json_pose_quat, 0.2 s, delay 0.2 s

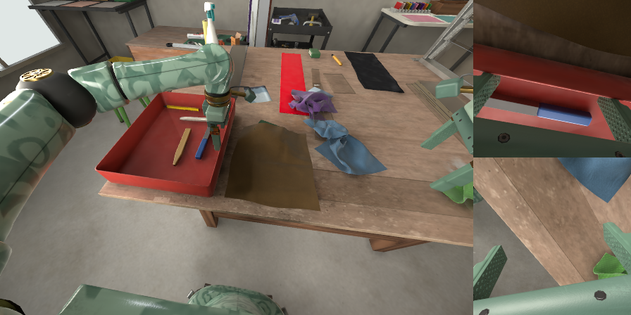R 467 -371 158, -1 -1 -100, 94 -34 -1, 110. L 592 112 59, 0 0 -100, -100 2 0, 110. Base. Head 8 52. Camera 213 10 428, 61 9 -79, 14 -99 0
{"right": {"position": [0.467, -0.371, 0.158], "rotation": [0.000, -0.820, -0.573, 0.005], "gripper": 0.110}, "left": {"position": [0.592, 0.112, 0.059], "rotation": [0.000, -0.701, 0.713, 0.000], "gripper": 0.110}, "base": [0.000, 0.000, 0.000], "head": [0.139, 0.906]}

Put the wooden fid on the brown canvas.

{"left": {"position": [0.596, 0.104, 0.059], "rotation": [0.003, -0.707, 0.707, -0.003]}}
